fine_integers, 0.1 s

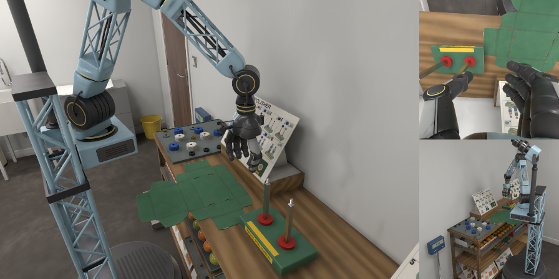R 438 -462 257, 0 0 -100, 20 98 0, 70, tips 0 -47 176, 30 45 178, 0 46 178, -30 45 178. Base. Camera -86 -1053 740, 48 75 -45, 83 -56 -5
43778,-46161,25663,-3233,-31228,47,6983,0,-4731,17622,3034,4480,17804,0,4582,17849,-3034,4463,17830,0,0,0

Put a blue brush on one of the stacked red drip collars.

43968,-40665,24949,-3223,-31196,-81,7034,0,-4767,17625,3034,4503,17749,0,4570,17844,-3034,4501,17834,3,0,3
